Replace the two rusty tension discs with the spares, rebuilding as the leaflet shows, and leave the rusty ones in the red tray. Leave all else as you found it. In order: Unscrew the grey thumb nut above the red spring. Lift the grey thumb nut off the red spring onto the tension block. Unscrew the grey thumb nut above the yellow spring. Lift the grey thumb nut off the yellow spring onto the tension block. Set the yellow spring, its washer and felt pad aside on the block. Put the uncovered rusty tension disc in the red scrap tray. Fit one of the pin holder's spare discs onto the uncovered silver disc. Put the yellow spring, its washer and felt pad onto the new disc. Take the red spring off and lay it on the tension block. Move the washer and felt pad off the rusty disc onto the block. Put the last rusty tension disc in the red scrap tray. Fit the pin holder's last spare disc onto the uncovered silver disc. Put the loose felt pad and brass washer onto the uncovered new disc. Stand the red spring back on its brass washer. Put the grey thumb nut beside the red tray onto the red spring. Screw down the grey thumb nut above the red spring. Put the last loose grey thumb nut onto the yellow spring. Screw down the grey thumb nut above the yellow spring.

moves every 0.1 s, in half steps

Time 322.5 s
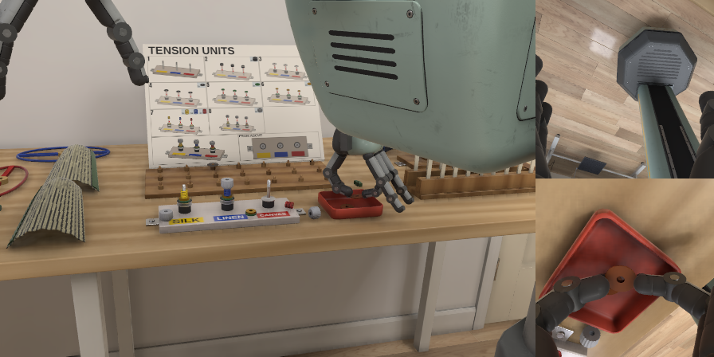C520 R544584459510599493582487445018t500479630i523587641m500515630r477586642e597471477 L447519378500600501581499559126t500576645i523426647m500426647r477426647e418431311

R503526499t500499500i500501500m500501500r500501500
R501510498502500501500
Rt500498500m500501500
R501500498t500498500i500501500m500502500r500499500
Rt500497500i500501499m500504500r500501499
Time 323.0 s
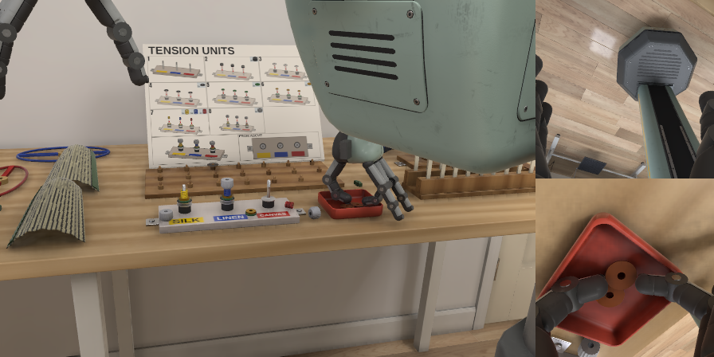C520 R544586459510599493583488445021t500477630i523588640m500516630r477585642e596473477 L447519378500600501581499559126t500576645i523426647m500426647r477426647e418432311

Ri500501499r500501500
Rt500497500r500500501
Rm500503501r500499501
Ri500505497r500501499
hold
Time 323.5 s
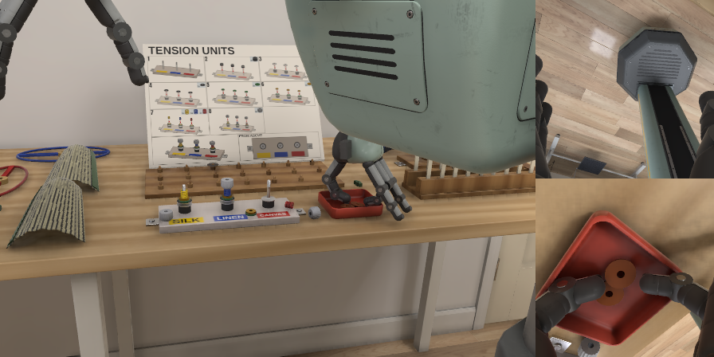C520 R544586459510599493583488445026t500475629i523586642m500519630r477585642e596473477 L447519378500600501581499559126t500576645i523426647m500426647r477426647e418432311

hold
R501476498
R501450498
R500424500t500501500i500506496r500510494
R494412504500504500500t500503500r500514490
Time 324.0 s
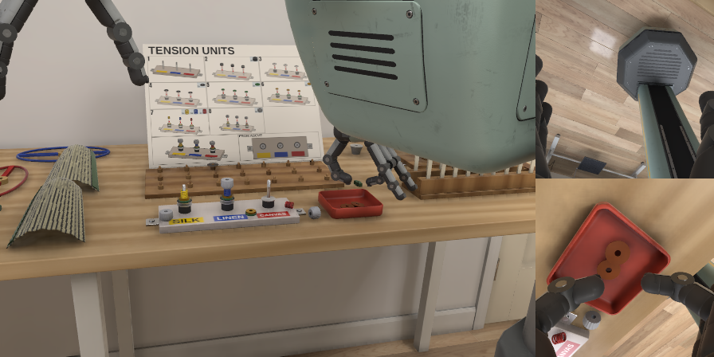C520 R544574459509599493582489444027t500475629i523591639m500520630r477586642e599468476 L447519378500600501581499559126t500576645i523426647m500426647r477426647e418432311

R473432516500518500500i500505496r500512492
R450460532500534500500t500500499i500504497m500502500r500513490
R428482546502546501500t500497499i500504497m500504500e447490504
R413494554502554501500i500510491r500507494e436494505
R408498556502558501500t500498500i500508493
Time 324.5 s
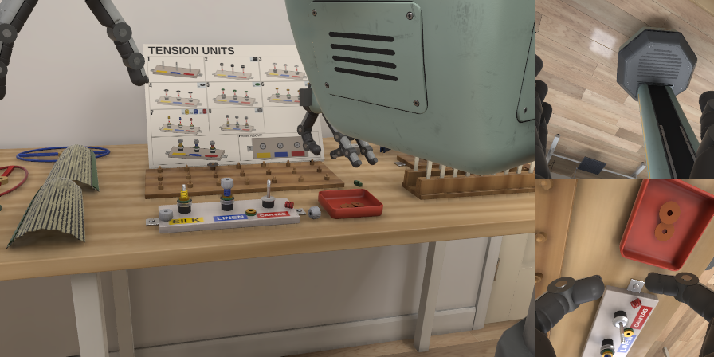C520 R526566470506599491555490417031t500474629i523597634m500524630r477601630e591463476 L447519378500600501581500559126t500576645i523426647m500426647r477426647e418432311

R410498555504558502500i500507494
R410498555504558502500i500504496
R409498557504560502500i500504496
R408500556504560502500i500502498
R410500555504558502500
